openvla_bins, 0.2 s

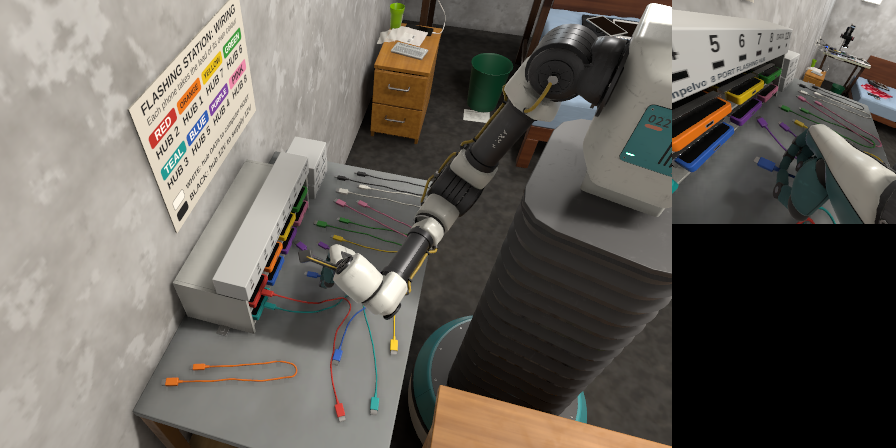R -28 121 1132, -38 54 75, 19 -75 63, 0, tips 18 35 107, 19 49 108, 7 45 62, -10 42 56, -22 41 51. Base. Camera 1768, 0 -65 -76

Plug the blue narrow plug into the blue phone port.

112 131 124 127 140 136 1 128 128 128 128 128 128 128 128 128 128 128 128 128 128 128 128 128 128
